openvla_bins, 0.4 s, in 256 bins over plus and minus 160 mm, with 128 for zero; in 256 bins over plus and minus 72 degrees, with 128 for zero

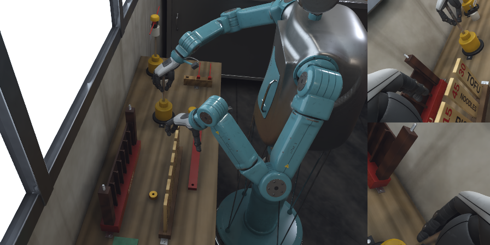R -84 -142 1485, -6 74 67, -97 13 -23, 3, tips 15 35 124, 21 54 125, 4 54 125. L 3 56 1177, -4 74 68, 76 46 -46, 96, tips 15 12 123, 21 -106 124, 4 -106 125. Base. Camera 1065, 4 -74 -68

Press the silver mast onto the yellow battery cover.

128 142 140 128 128 128 0 128 128 128 128 128 128 128 128 128 128 128 128 128 128 128 255 128 128 128 128 128 128 128 128 128 128 128 128
